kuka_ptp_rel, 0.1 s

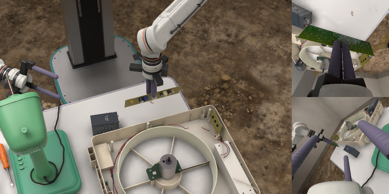R joints 130 89 28 113 36 -30 56, 620 -313 236, 70 71 -7, 72 -70 1, 116. L joints 99 24 77 87 65 92 -116, 670 36 150, 13 -1 -99, -47 88 -7, 9. Torso joints 646. Camera 1512 -352 1353, -55 24 -80, 36 93 3

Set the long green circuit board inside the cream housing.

L: PTP_REL {A1 0.03, A2 0.97, A3 -0.39, A4 -0.57, A5 -0.87, A6 -1.53, A7 -0.74}
L: GRIP(0.0)
